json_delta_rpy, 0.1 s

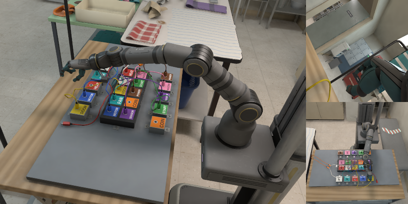R 748 -24 177, 55 -3 -83, 81 28 52, 23, tips 13 14 104, 13 64 105, 6 37 62. Base. Camera 343 777 780, 6 -77 -63, -99 -15 9

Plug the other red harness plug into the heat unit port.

{"arm": {"position": {"x": 2.9, "y": 7.1, "z": 1.0}, "rotation": {"roll": 4.3, "pitch": 0.1, "yaw": -4.6}}}
